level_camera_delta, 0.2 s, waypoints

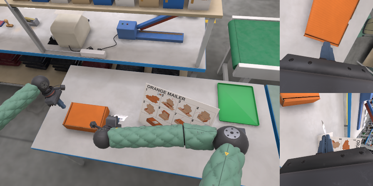R -178 903 390, 12 70 70, 11 -71 69, 0. L -535 970 520, 24 95 -19, -2 -19 -98, 0. Base. Camera 1125, -5 85 53, 100 6 0

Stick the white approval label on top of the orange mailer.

R449504519503499500500 L512500508499516495500 B500500500
